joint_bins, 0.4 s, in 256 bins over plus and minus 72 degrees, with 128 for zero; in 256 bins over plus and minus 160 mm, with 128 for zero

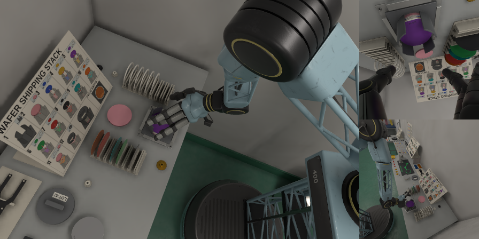R joints 14 58 -28 133 -34 -62 -52, 570 -316 151, 69 -13 -71, 37 91 19, 111, tips 0 -68 176, 30 124 158, 0 67 178, -30 118 163. Torso joints 747. Camera 640 159 1008, -13 -45 -88, -98 -9 19

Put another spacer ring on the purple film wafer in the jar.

152 121 148 121 125 144 188 188 128 128 128 128 129 127 128 128 128 128 131 125 128
